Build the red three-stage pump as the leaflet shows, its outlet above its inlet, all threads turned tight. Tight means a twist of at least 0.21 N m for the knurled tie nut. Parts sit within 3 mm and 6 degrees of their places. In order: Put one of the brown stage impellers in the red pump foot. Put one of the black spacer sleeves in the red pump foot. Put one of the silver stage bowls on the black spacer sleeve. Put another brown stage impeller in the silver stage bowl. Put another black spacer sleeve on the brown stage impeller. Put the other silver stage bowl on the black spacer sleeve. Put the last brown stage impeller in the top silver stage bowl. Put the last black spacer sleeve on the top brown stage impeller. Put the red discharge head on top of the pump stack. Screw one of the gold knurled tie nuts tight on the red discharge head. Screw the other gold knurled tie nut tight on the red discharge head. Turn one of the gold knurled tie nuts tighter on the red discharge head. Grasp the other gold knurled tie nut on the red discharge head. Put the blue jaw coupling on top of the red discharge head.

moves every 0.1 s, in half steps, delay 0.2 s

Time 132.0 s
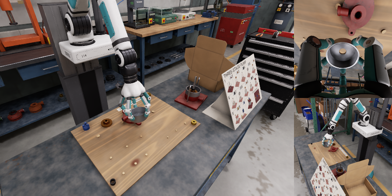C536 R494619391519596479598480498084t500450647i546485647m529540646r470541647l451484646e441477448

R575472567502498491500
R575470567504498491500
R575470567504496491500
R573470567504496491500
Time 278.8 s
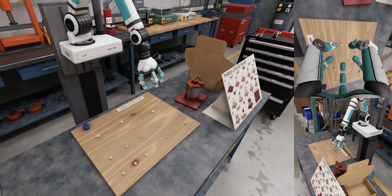C536 R507610432525596486487489401059t500463646i536488647m522530646r478530647l464489646e440467470

R409520453495472515500
R407520454495470513500
R409520453495470513500
R409520453497472513500
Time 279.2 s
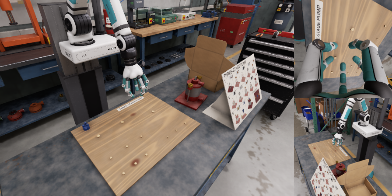C536 R487615421517598487510485402059t500463646i536488647m522530646r478530647l464489646e435467464

R409518453499470513500
R409518453499470513500
R409520453498470511500
R409520453498470511500
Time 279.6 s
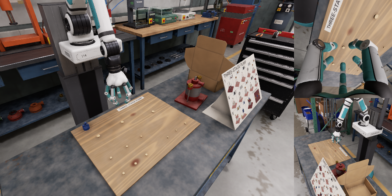C536 R467620411510599488534486407059t500463646i536488647m522530646r478530647l464489646e431468457

R409520453498470511500
R409520453498470509500
R412518455497472507500
R416518458500474508500
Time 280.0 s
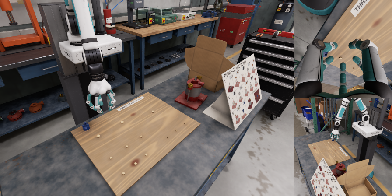C536 R447624401505599490555489418059t500463646i536488647m522530646r478530647l464489646e424471448

R435514466502478508500
R456508477503486505500
R477504489503492503500
hold
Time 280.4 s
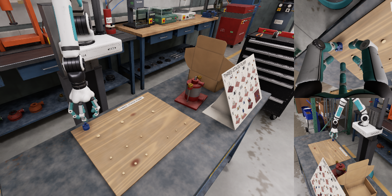C536 R429629392503600491571492430059t500463646i536488647m522530646r478530647l464489646e417474440

hold
hold
hold
hold
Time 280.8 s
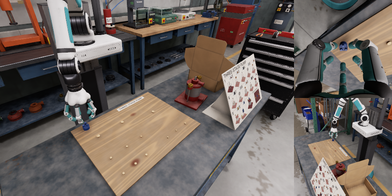C536 R426629390501600493574494433059t500463646i536488647m522530646r478530647l464489646e416475438

hold
hold
R500500502
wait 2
R500516498502500500500t500501500i499501500r501499500l501500500
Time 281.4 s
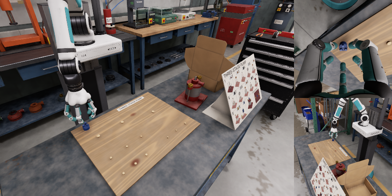C536 R427630391501600493573494432059t500463646i536488647m522530646r478530647l464489646e416475438

R501536496506498501500t500504500i495502500m498497500r503496500l504501500
R501550496509498502500t500505500m497497500l505501500
R501554496509498502500t500505500i495502500m497497500r503496500l505501500
R502546498t500505500i495502500m497496500r504495500l505501500
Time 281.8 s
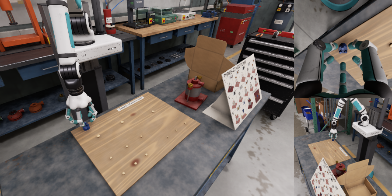C536 R427635390501600496574497433054t500465646i533489647m521529646r479528647l466489647e417478434

R500532500502500500500t500505500i495501500l505502500
R498514502t500505500i495501500m498496500r504495500l505502500
Rt500505500i494501500m498496500r504495500l505502500
Rt500505500i495502500m497496500r504495500l505502500
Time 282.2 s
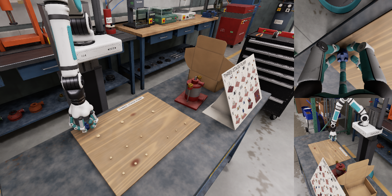C536 R427644389500600500574500433042t500472646i528491647m518525646r483523647l472491647e419486426

Rt500505500i494502500m497496500r504495500l505501500
Rt500505500i494502499m497496500r504495499l505501500
Rt500499500i494502500m497496500r501499499l505502500
Rt500499500i499500499m497496500r500499499l501500500
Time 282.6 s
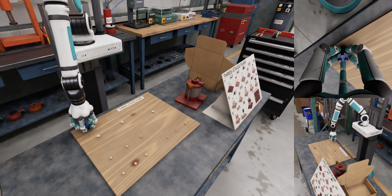C536 R427644389500600500574500433031t500477647i522493647m515520647r487519648l478493647e419487426

Rm497496500l500500499
Rt500506498i491503496m496495497r505492496l509503496
Rt500515493i480507489m490486490r512483489l520507489
Rt500521488i471510481m484478482r518475481l529510481
Rt500521488i470510480m483477481r518474480l530510480
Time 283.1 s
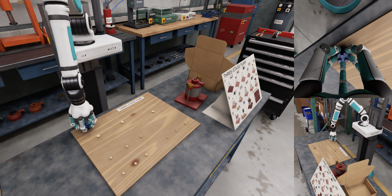C536 R427644389500600500574500433027t500478647i520493647m513517647r487518647l479493647e419487426

R500494500
R500474502l530509480
R508452506498498500500
R533440519491492498500
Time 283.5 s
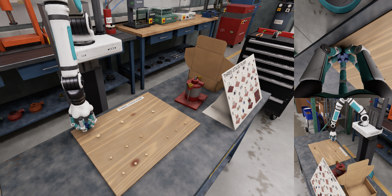C536 R427643389500600500574500433025t500479646i519493646m512516646r488517647l480494647e419487426

R561438533485486495500
R579446541484482493500
R586458546490480494500
R591468547495480495500
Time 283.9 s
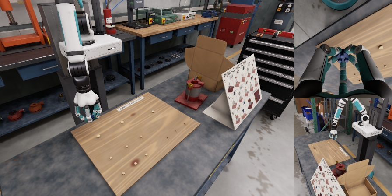C536 R437631394503600492579493439025t500479646i519493646m512516646r488517647l480494647e421477437

R591472547495480495500
R591476547497480495500
R593478546497478497500
R593478546497478497500i471511480m483478482
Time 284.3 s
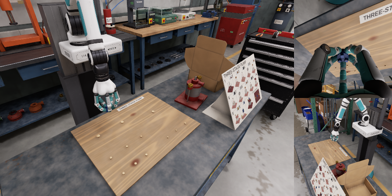C536 R458624404508599487587487453025t500479646i519493646m512516646r488517647l480494647e428471449

R593476546499478494500
R592476544498480492500
R592478544496480491500
R591478547496478491500
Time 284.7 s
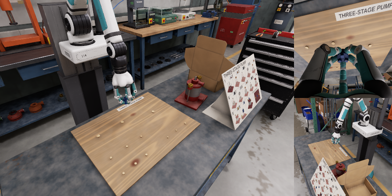C536 R479619414512598486593484468025t500479646i519494646m512517646r488517647l480494647e435469457

R592476544496478493500
R592476544496478493500
R590476545496480491500
R588478545496480491500
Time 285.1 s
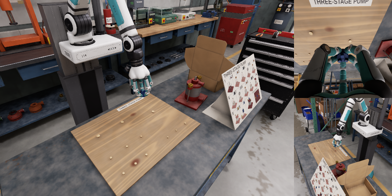C536 R500615424520597485596478484025t500479646i519494646m512517646r488517647l480494647e440469464

R589478547496478491500
R591476547495478489500m484479483r519475480
R590476545495480489500
R590476545496480491500
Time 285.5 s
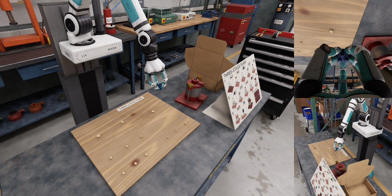C536 R521610434528595486596472501025t500479646i519494646m512517646r488517647l480494647e446470470

R590476545497480495500
R592476544501478506500
R592476544504478516500
R590476543505480523500
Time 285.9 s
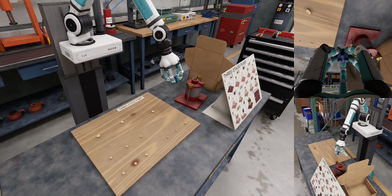C536 R542605444534593488593468517025t500479646i519494646m512517646r488517647l480494646e452473474

R587478540506482527500
R578482535506484527500
R569486533506484525500
R558490528505486521500
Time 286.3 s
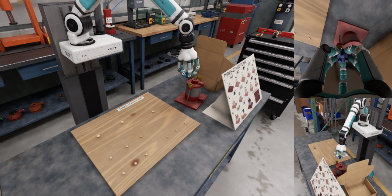C536 R563601453516599496594485530025t500479646i519494646m512517646r488517647l480494646e466483475

R542500521504490516500
R525506513502494510500
R509502504
hold
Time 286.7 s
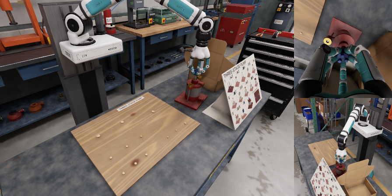C536 R574601459501600500592499538025t500479646i519494646m512517646r488517647l480494646e479499476

hold
hold
Ri471512479
hold
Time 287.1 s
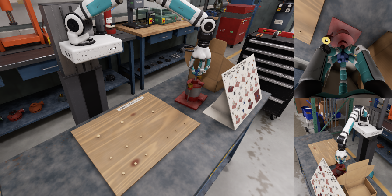C536 R575602459500600500592500539025t500479646i519494646m512517646r488517647l480494646e480502476

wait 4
R494496499
hold
hold
R498496500
hold
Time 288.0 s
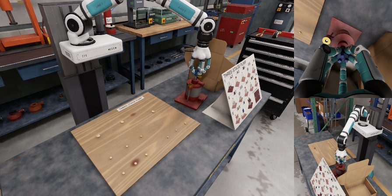C536 R574602459500600500592500539025t500479646i519494646m512517646r488517647l480494646e480502476

hold
hold
Rm483480484l530510480
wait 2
R496502501500504500500
R496510499498506500500
R496514499498504500500
R496514501500502500500
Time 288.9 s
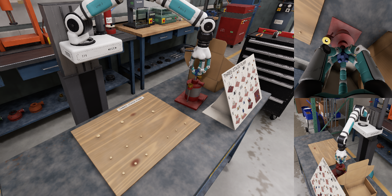C536 R575602459500600500593500538025t500480646i519494646m512517646r488518647l480494646e480502476

R496514501
R496514501
R498512500
R498510500
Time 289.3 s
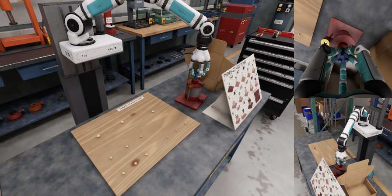C536 R574606459500600500593500536025t500480646i519494646m512517646r488518647l480494646e481504476

hold
R496500501
hold
hold
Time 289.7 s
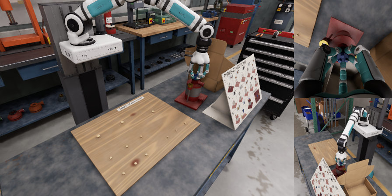C536 R574608459500600500593500536025t500480646i519494646m512517646r488518647l480494646e482505476

R498496498500502500500t500517491i474511483m486482487r516477483l526509484
Rt500507496i488505494m494492495r507490494l512504494
R496498501t500499500i499500500m499500500r500500501l500500501
Ri501500500m500501500r500501500l499500500
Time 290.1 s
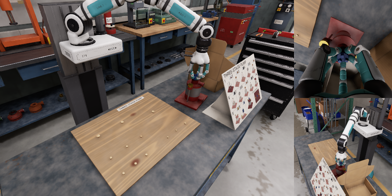C536 R574609459500600500594500535026t500480646i519494646m512517646r488518647l480494647e482505476

hold
Rt500500499i500500499m500500499r500500499l500500499
Rt500498499i502500499m501501499r499501499l499499499
Rt500494499i507498499m504505499r496505499l495498499
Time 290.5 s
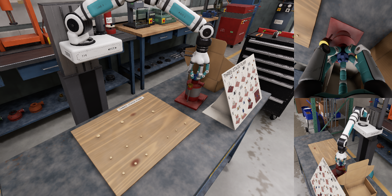C536 R574609459500600500594500535030t500478646i521493647m513519647r487520648l477493647e482505476

Rt500492500i509497499m505506500r495506499l493497499
R498492498t500498501i503499501m502502501r498502500l498499500
R498474498t500497501i503499501m502502501r498502500l497499500
R496452499500502498500t500495501i504498501m503504501r497503501l495498501
